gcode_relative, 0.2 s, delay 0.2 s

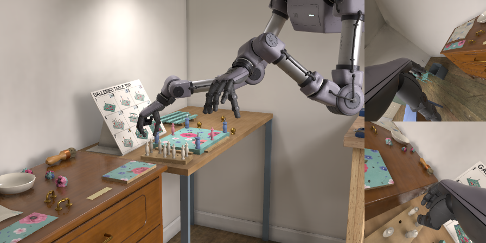R 594 -315 108, 0 1 -100, 99 -16 0, 24, tips 15 27 124, 22 67 126, 5 66 125, -11 40 66, -27 38 59. L 466 288 316, 12 34 -93, -88 -40 -26, 96, tips 15 12 123, 26 -105 124, 5 -106 125, -16 -106 122, -40 -102 103. Base. Camera 866 1571 604, -21 -95 -23, -98 22 -1

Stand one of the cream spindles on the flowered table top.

T1 G91 G1 X1.4 Y0.5 Z-1.5 A0.0 B0.0 C0.0 S24.7
